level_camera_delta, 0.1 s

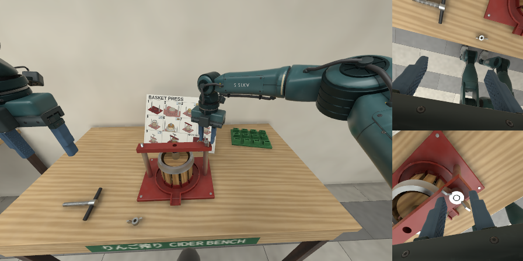R 41 330 433, -1 100 -1, 91 0 -41, 34. L -321 209 232, 1 100 -1, 100 -1 6, 84. Base. Head -2 34. Camera 552, 0 56 83, 100 0 0

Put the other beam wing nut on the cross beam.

R514472490500500500500 L519550500500473500465 B500500500 E500500
